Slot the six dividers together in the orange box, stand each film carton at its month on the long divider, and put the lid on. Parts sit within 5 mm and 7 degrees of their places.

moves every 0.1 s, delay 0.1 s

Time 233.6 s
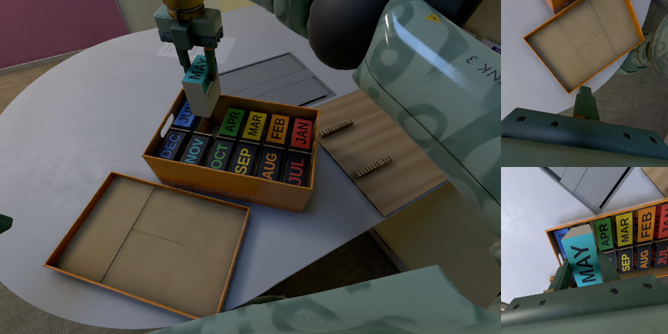C557 R467577362502600501597499476045e521526314 L402581277525597497545486412000e357533214 E489557

R502524498
R501532499499500501500
R500537499
R500538499
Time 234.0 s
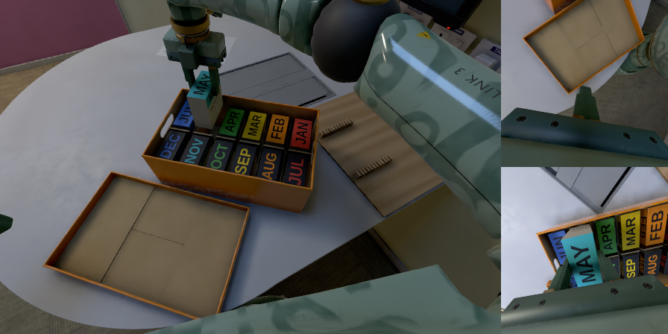C557 R467591362501600500597500476045e523534315 L402581277525597497545486412000e357533214 E489557

R500539499
R500537500
R500531500
R500523500
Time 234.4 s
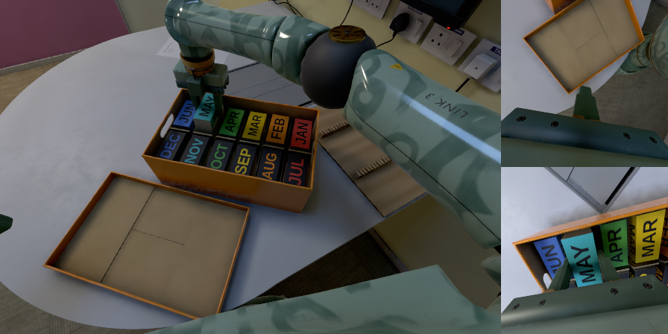C557 R467607362501600500597500476045e521543313 L402581277525597497545486412000e357533214 E489557

R501517500
R501512499
R500506499
R500501500500500500506
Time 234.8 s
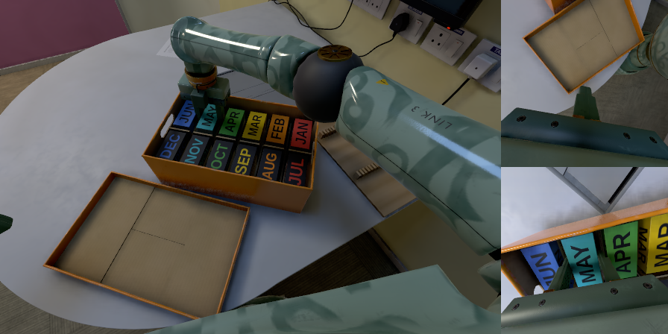C557 R467613362501600500597500476045e519546312 L402581277525597497545486412000e357533214 E489557

R500499500
hold
hold
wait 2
R500492499
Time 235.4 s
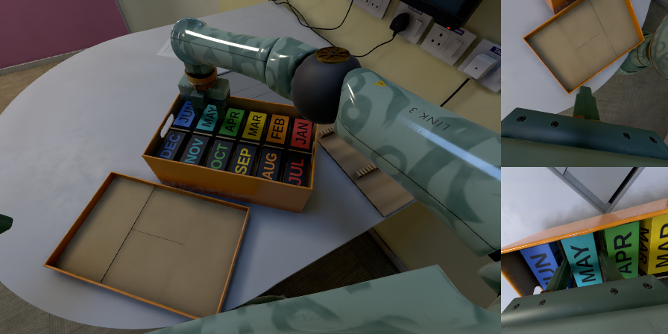C557 R467613362501600500597499476051e519546312 L402581277525597497545486412000e357533214 E489557

R500483500
R501472500
R502464498
R507458495500499500500e522474511
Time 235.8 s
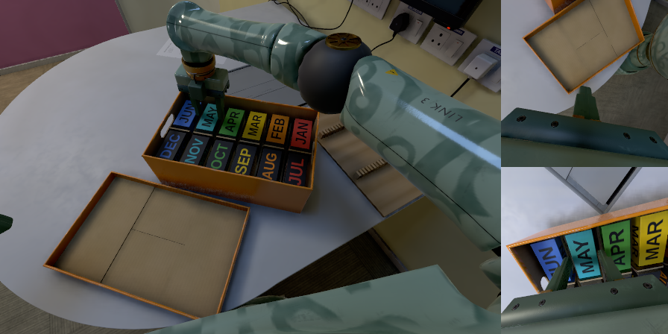C557 R467602362501600501597500476051e522541315 L402581277525597497545486412000e357533214 E489557

R514459491500497500500e533472512
R521472488501491501500
R524486486501484503500
R529495483500481503500
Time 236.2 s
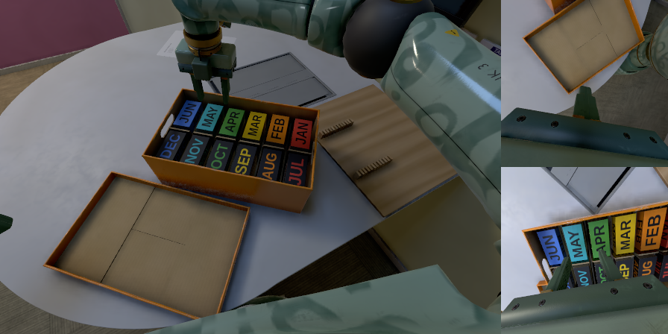C557 R473590358499600502599501485051e534533319 L402581277525597497545486412000e357533214 E489557

R534496480500480503460
R536495477501480503460
R537496477501480503460
R536496477500480503484
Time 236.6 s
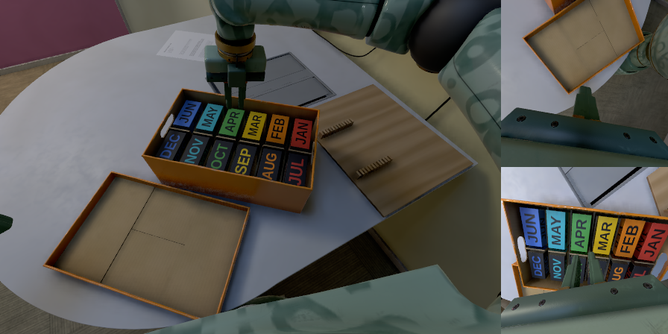C557 R489588349493600503598506517003e561533321 L402581277525597497545486412000e357533214 E489557

R536496478500480503500
R536496478501480503500
R537496478501480503500
R537497477501480502500
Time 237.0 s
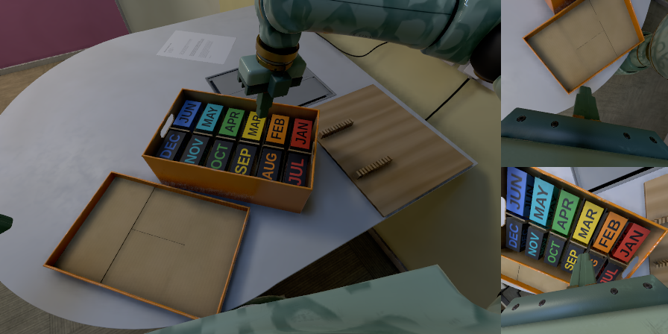C557 R504586340487599502589510545000e580535317 L402581277525597497545486412000e357533214 E489557

R537497477500481502500
R536496477500481503500
R536496477501480503500
R536496478501480502500
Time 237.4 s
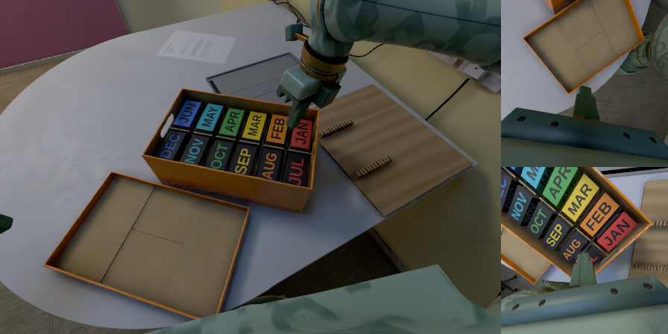C557 R519585330483599500573513568000e598537308 L402581277525597497545486412000e357533214 E489557

R536496478501480502500
R536497477501480503500
R537497477500480503500
R537496477500480502500
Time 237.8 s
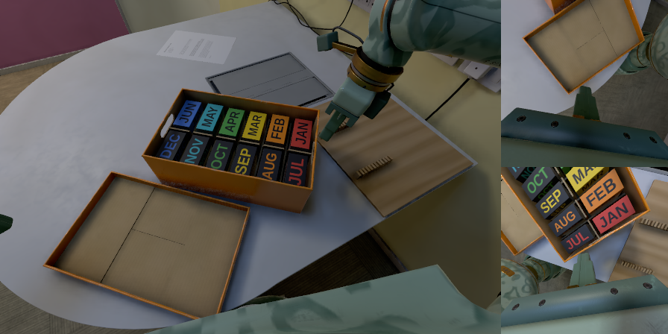C557 R534583321479598496550514586000e612537295 L402581277525597497545486412000e357533214 E489557

R536496478501480502500
R533496479501482503500
R530497481500484502500
R523498486500487501500
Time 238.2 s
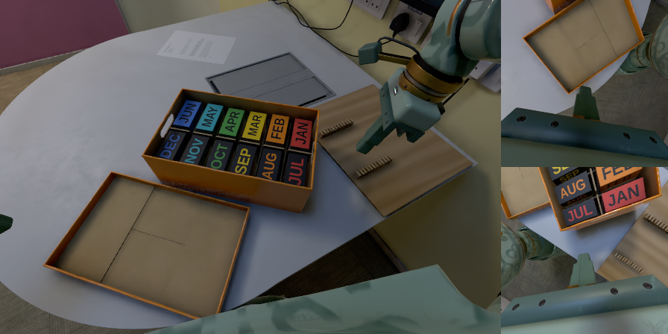C557 R548581312477597492525514596000e623536280 L402581277525597497545486412000e357533214 E489557

R515499491500492501500
R507499496500496501500
hold
hold
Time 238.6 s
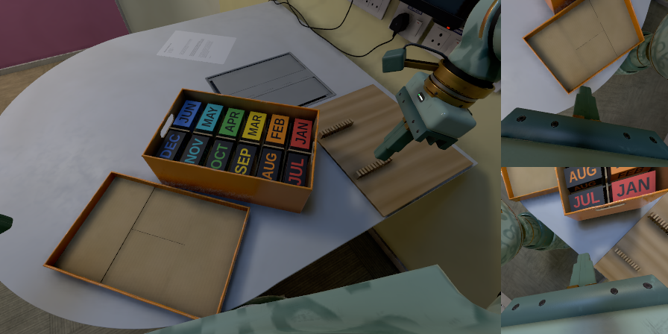C557 R552581310477597490517514597000e625535275 L402581277525597497545486412000e357533214 E489557

hold
R500500499
hold
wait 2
R500497500 L500497499
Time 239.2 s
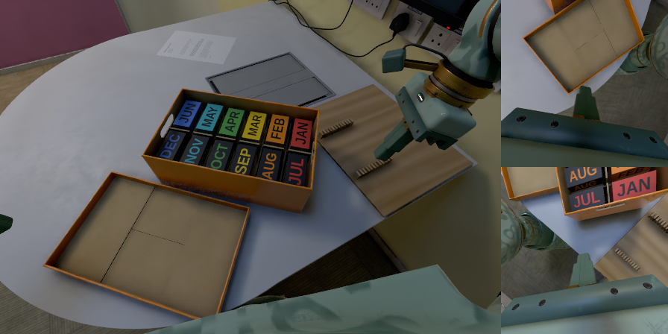C557 R552581310477597490518514597000e625535275 L402581277525597497545486412000e357533214 E489557

R501491500e499495500 L500491499e500493499
R501482499e499490499 L500482499e501486498
R500475498501500500500e498486499 L500475499501500500500e501483499
R500479499e498488500 L501479499e501485499
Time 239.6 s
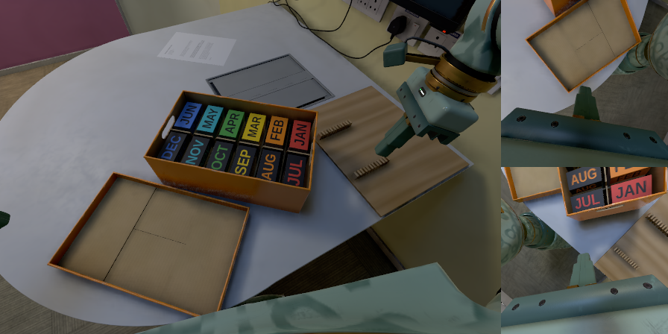C557 R552579311477597490517514597000e625536277 L402578279525597498545486412000e357533215 E489557

R500485500e498488499 L501485500e501487500
R500486500e498488499 L500486500e501489500
R500484500e498488500 L500485500e501490500
R500485500e498488500 L500485499e501490500
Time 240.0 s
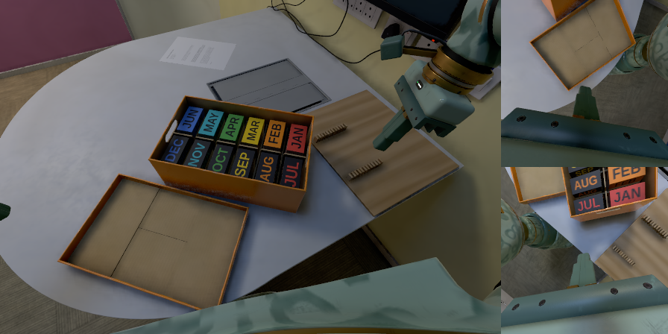C557 R551578314477597491518514598000e624537279 L401578282525597498545486412000e357534218 E489557

R500486500e498488499 L500485500e501489501
R500484500e498487499 L500484500e501488501
R500485500e498486499 L500486500e501488501
R500492500499500500500e498490499 L500492500499500500500e501491501
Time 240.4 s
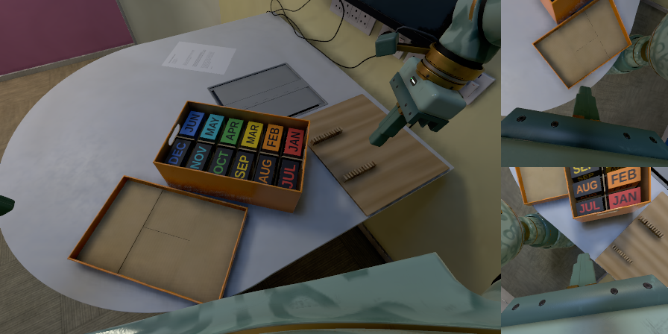C557 R551579317477597491517514598000e622539281 L401579284525597498545486412000e357537221 E489557

hold
hold
hold
L500499500
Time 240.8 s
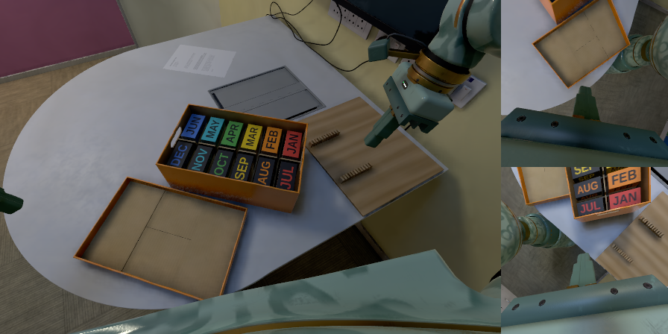C557 R551582318477597489517515597000e622541282 L401582285525597497545485412000e357539222 E489557

hold
B498503494
B493510482
B487518466
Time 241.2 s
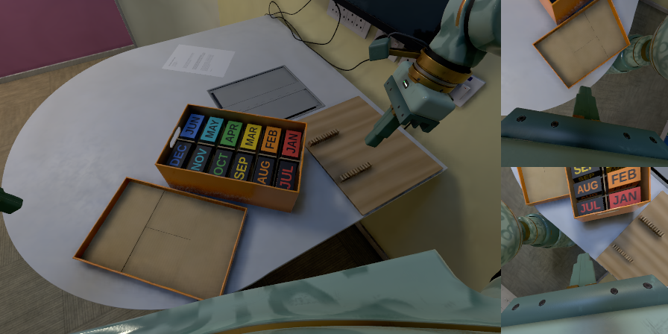C557 R551582318477597489517515597000e621541281 L401582285525597497545485412000e356539222 E489557

B481525453
B478531442
B476535435
B475537432
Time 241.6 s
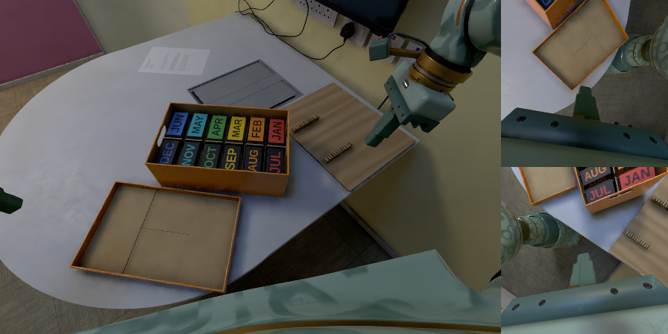C557 R551582318477597490517515597000e621541287 L401582286525597497545486412000e358539221 E489557

B474537433
B476535437
B479530445
B484523457
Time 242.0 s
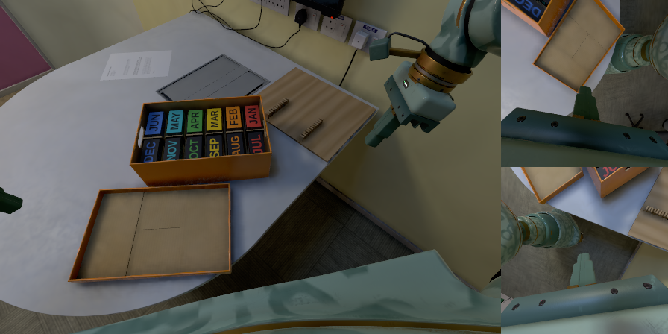C557 R551582318477597490517514597000e622541287 L401582286525597497545486412000e358539222 E489557

B489515471
B495507486
hold
hold
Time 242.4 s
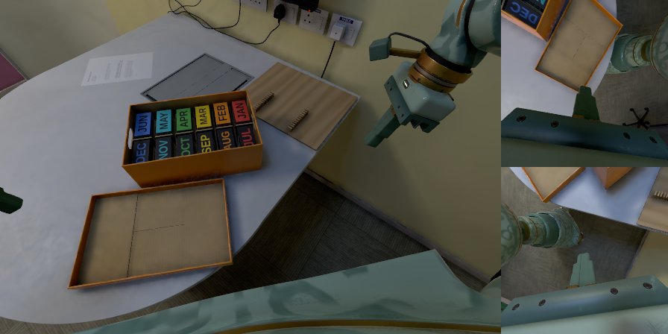C557 R551582318477597490517515597000e622541282 L401582286525597497545485412000e357539223 E489557

hold
hold
R495504496 L498505497
R490510494 L496513496
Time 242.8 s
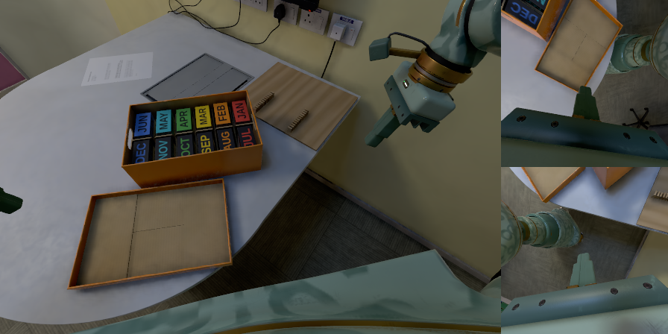C557 R550582318477597490517515597000e622541283 L400582285525597497545486412000e357539222 E489557

R482517490 L492523494
R475523486 L489531491
R468529483 L485539488
R465533481 L484544487
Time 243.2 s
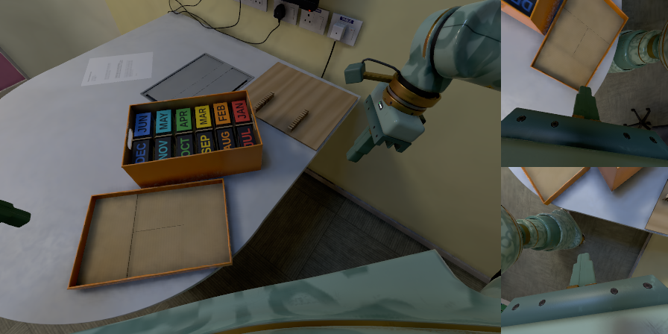C557 R540592312477597490517515597000e618547287 L396595282525597496545485412000e357537216 E489557

R464534480 L484546487501499500500
R464534480 L484546486
R464534480501501500500 L483546486
R464534480 L483547486
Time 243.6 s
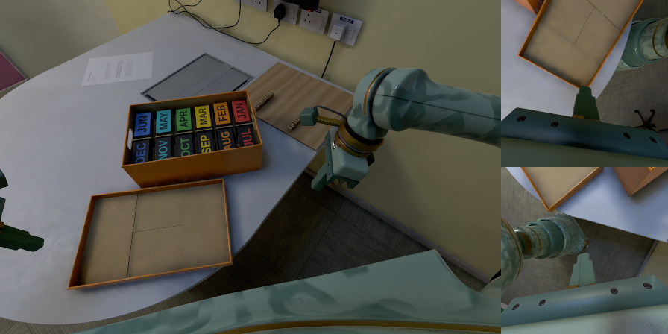C557 R525607304478597490518514597000e608560295 L389615276525597497546485412000e357537212 E489557

R463534480 L483547487500499501500
R464534481 L484545487
R464534481500501501500 L485541488
R464534480 L487536489
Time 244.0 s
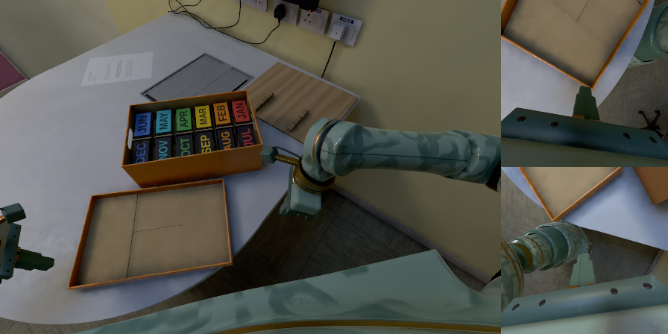C557 R509622296477597491519514597000e594574298 L382635270525597497546485413000e357541213 E489557

R464534480 L491526492
R465534481e464533492 L494516495
R468531483e467529490 L497508497
R472527485e472523490
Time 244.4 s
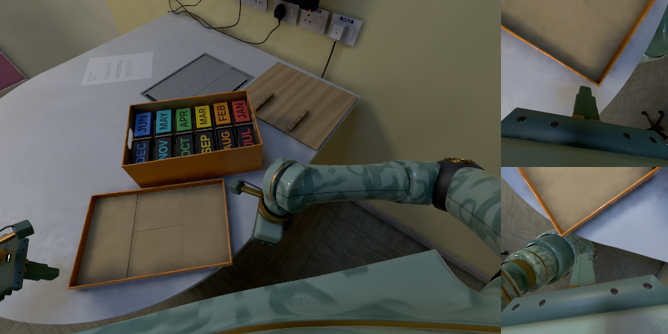C557 R494636287477597491519514597000e579588296 L379643268525597497546485413000e358544214 E489557

R479520489e479515492
R487513493e486510494
R494506497
hold
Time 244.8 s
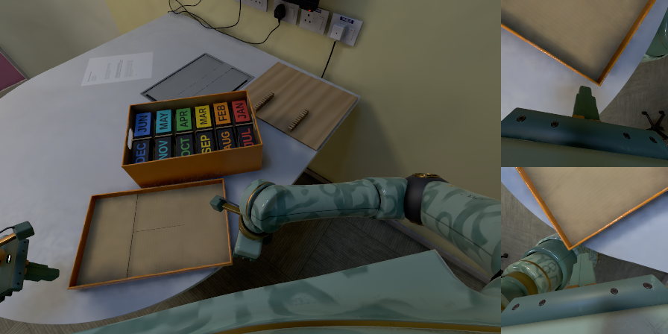C557 R488642284477597491519513597000e573592293 L379643268525597497546486413000e358544214 E489557

hold
R501500500
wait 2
R500505499 L500505500
R500511499 L500511500
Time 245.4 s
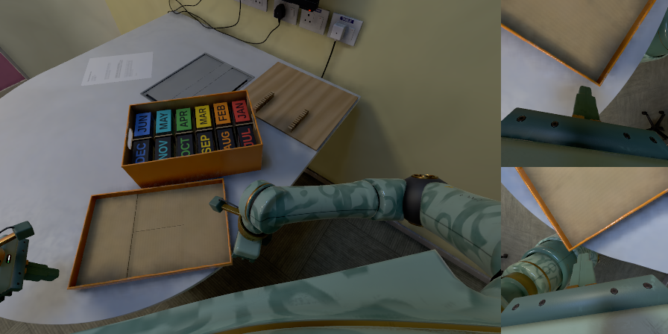C557 R488643284477597491519513597000e573593293 L379643268525597497546486413000e358544214 E489557

R500517499500501500500 L501516499
R500519500 L501518499
R497516500 L503515500
R495510499 L506509501
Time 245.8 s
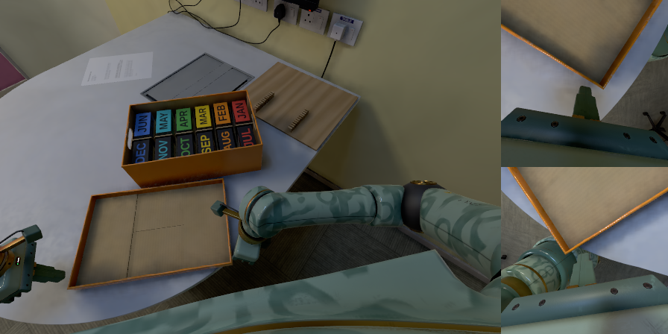C557 R487650284477597491520514597000e572595290 L379650267525597497546485413000e358549216 E489557

R493504499 L508504501
R492501499 L508501501
R495499499 L505499500
hold
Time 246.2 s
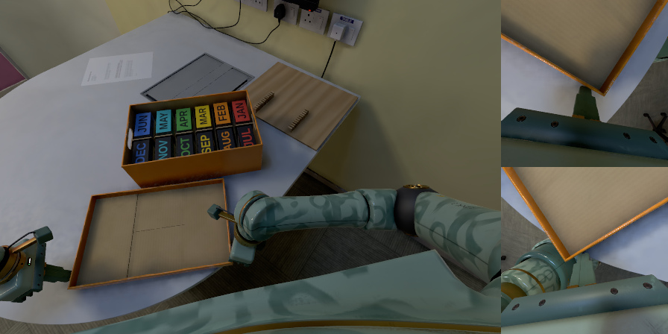C557 R485652284477597491520513597000e570596290 L382652268524597497546486413000e358550217 E489557

L502499500
hold
hold
R498494501 L502494501
R498486502 L502486502
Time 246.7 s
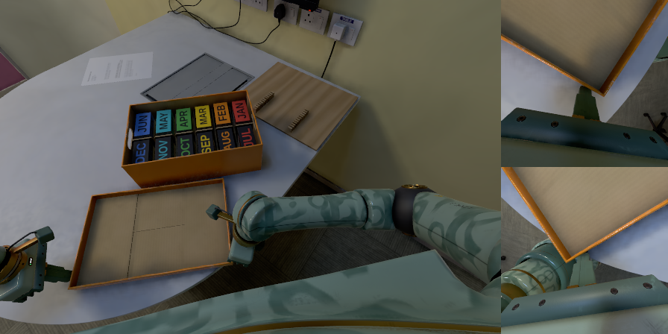C557 R485651284478597491520513597000e570596290 L382651268524597497546486413000e358550217 E489557

R497475503 L502475504
R497466504 L502466506
R497457506 L502457507
R497451508 L502451509
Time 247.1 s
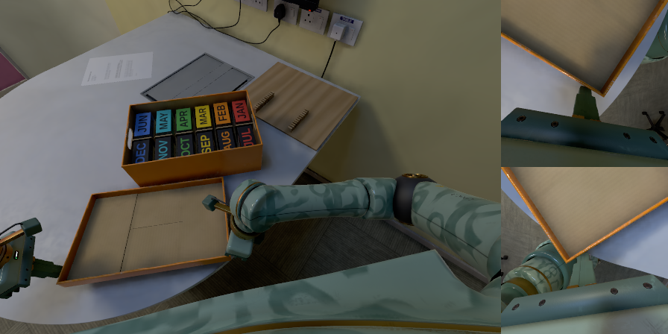C557 R484638286478597492520513597000e568591296 L382638270523597497547486413000e357543214 E489557

R496448511 L501449512
R496448514 L501449516500501499500
R495449517e491469526 L500449519
R495449519e491467524 L500449520
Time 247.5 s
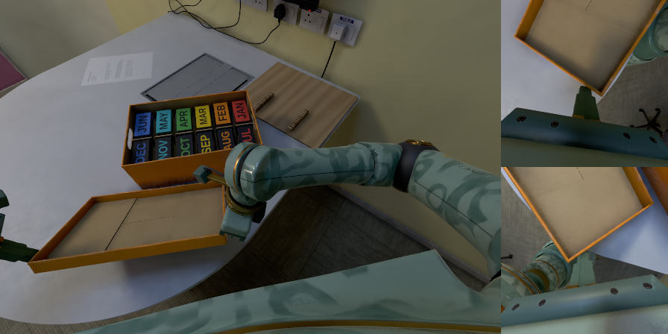C557 R483617292478597492520513597000e565579308 L381617276523597497546486412000e357536212 E489557

R496449517e492464523 L500449518
R497448513e492461522 L501449515
R497447508e492459520 L502448510
R498448504e493458517 L502448505
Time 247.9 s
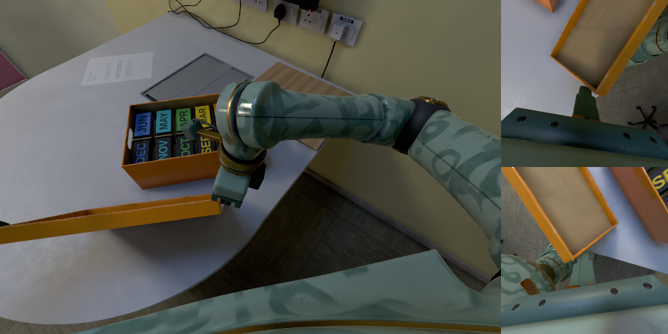C557 R482599297478597492520513597000e563567315 L380598282523597497546486412000e357535213 E489557

R499453501e494461513 L502452502
R499460499e495467509 L502460500
R499471499e496476506 L502471500
R499480499e496484503 L502480500
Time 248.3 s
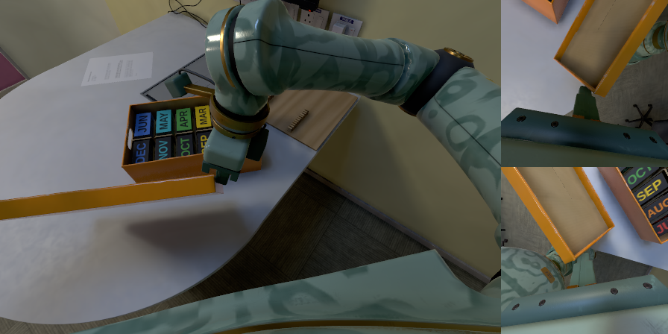C557 R482580298477597492520513597000e561549322 L380579283523597497546486412000e357534214 E489557

R499490499 L502490500
hold
hold
R500499499500500500500
hold
